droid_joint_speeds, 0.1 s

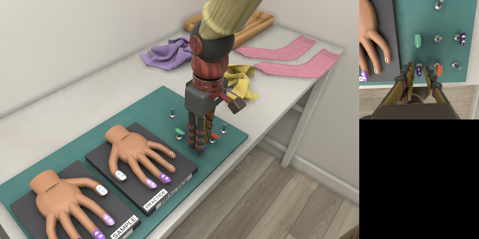R joints 35 21 37 95 0 27 -12, 459 -299 58, 0 0 -100, -39 -92 0, 25. Torso joints 261. Camera 358 181 586, 23 -69 -68, -94 -33 2

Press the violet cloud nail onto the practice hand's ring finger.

[-0.01, 0.00, 0.00, 0.00, 0.00, -0.01, 0.01, 0.81, 0.000]
